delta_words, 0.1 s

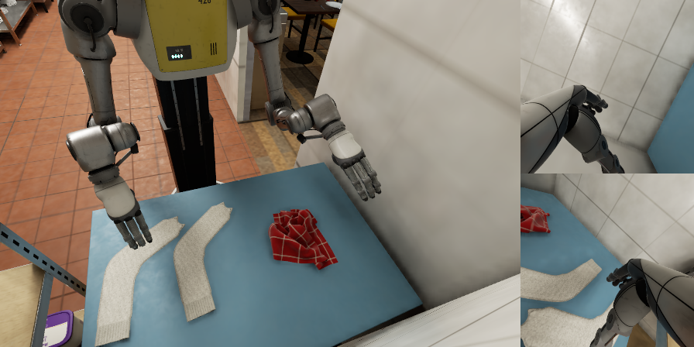R -275 624 343, 0 100 0, 58 0 -81, 104, tips 9 -10 133, 25 112 135, 7 113 135, -11 113 131. L 315 500 422, 56 73 -39, -1 47 88, 104, tips 9 10 133, 25 -112 135, 6 -113 135, -11 -113 131. Base. Camera 1642, 7 75 66, 100 -10 0

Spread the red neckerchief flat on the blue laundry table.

R right 0 L left 9 down 81 away 76 tipaway 8 ccw 10 tipleft 20t500500500i500500500m500500500r500500500 B500500500
